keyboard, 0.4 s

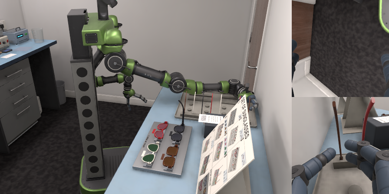R 517 682 1230, -27 7 -96, -96 0 27, 14, tips 0 -16 145, 12 15 146, -12 15 147. L -83 982 1848, 53 84 -9, -84 53 8, 126, tips 0 75 145, 12 -74 147, -12 -74 147. Base. Camera 1652, -1 44 90, 100 2 0

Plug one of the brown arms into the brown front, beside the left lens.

R> a1 r1 s6 x1
